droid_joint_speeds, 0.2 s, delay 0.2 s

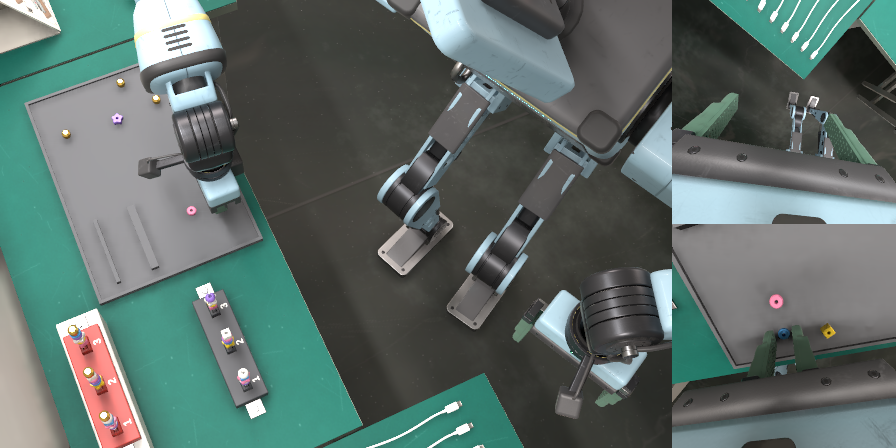R joints 135 51 -118 114 -88 71 -95, 472 -258 823, 0 0 -100, -42 -91 0, 21. L joints 6 132 40 115 128 -81 45, 426 284 1054, 0 0 -100, 0 -100 0, 110. Torso joints 352. Base. Camera 833 216 2099, -32 -22 -92, -64 76 4

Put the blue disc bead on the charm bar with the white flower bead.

[-0.01, 0.00, 0.00, -0.01, -0.01, -0.01, -0.01, 0.81, 0.00, 0.00, 0.00, 0.00, 0.00, 0.00, 0.00, 0.00, 0.000, 0.000, 0.000, 0.00]
